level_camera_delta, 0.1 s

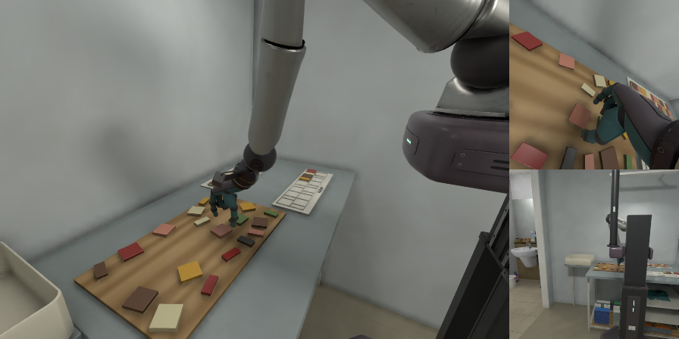R -80 357 563, 0 100 0, -75 0 66, 39, tips 15 10 124, 15 84 125, 6 44 74, -10 40 66, -21 39 60. Base. Camera 1212, 1 35 94, 100 -2 0

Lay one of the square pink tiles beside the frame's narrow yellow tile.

R492512490500501501500t500499500i500500500m500500500r500500500l500500500 B500500500
